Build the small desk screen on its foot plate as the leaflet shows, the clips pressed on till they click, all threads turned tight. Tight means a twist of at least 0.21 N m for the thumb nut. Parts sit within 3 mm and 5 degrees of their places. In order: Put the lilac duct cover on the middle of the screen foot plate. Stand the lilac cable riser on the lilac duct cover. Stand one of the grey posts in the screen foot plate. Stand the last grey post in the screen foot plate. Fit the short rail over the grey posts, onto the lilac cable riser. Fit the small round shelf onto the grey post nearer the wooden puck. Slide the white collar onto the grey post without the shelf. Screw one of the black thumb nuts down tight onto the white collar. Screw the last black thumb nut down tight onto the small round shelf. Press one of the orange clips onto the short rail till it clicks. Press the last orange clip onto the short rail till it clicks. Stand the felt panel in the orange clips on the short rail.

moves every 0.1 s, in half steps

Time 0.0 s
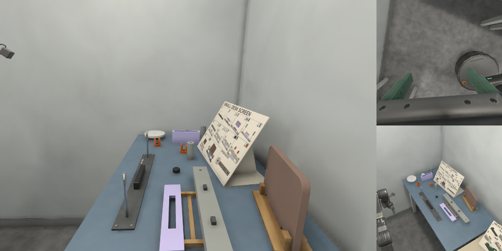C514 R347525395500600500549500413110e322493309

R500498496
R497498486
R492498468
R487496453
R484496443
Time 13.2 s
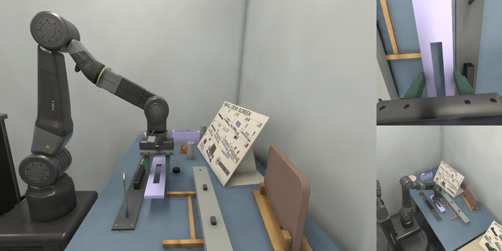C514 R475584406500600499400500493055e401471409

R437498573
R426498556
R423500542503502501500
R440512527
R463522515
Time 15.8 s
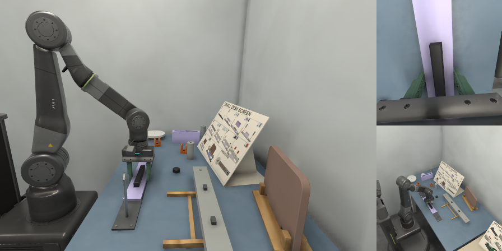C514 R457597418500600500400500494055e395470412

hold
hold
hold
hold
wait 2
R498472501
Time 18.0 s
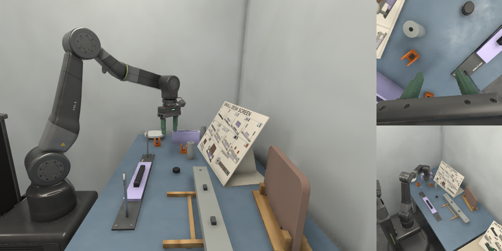C514 R481568481500600499438499422064e408477434

R536498596502462499500
R536502596502462499500
R536504596502462499500
R536504596502462499497
R535502594501462502500
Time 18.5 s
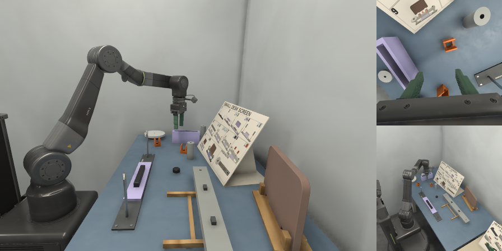C514 R491568508500600500469500405064e420488452

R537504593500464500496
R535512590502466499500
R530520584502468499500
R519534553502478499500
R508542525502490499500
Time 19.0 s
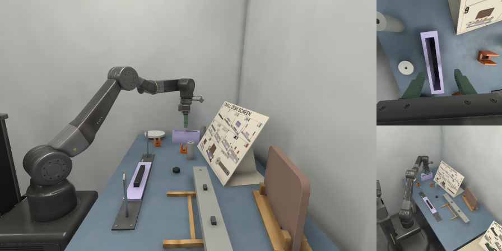C514 R499572529500600499497499400060e430505469

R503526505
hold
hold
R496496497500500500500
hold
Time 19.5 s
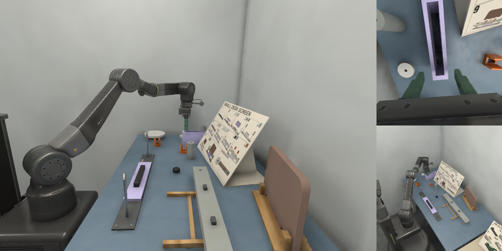C514 R499577531500600500500500400060e431506470

R499498498
hold
hold
R517490498500500496500
R546478497501500488500
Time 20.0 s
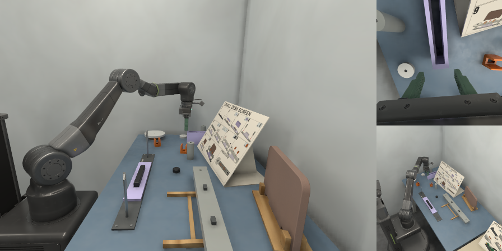C514 R501576531501600500500500400060e431507470

R572474496502500481500
R589474494500500478500
R576496495499498480500
R546524497501500488500
R519526497500500496500
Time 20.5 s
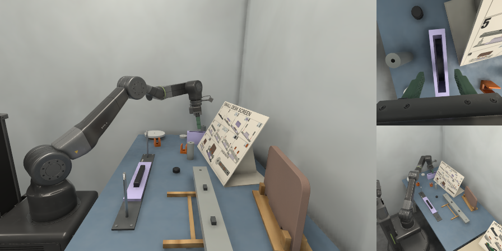C514 R519575531516599500500500400060e438514472

R505512497
R499500498
hold
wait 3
R495496496
hold
